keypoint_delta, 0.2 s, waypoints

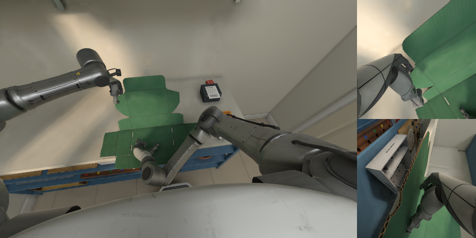R -177 673 281, 17 51 84, -98 -1 21, 74, tips 9 -11 133, 11 113 133, 6 47 80, -11 43 71. L -312 502 456, 5 92 -40, 12 -40 -91, 28, tips 15 -20 122, 16 -82 124, 6 -47 81, -11 -44 72. Base. Head -8 56. Camera 1479, 0 83 56, 100 0 0

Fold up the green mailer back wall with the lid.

R501511502487503500516505495t501506502i522500502m500500500r500500500 L503484474502491490504493480t500500500i500502499m500500500r500500500 B500500500 E500499
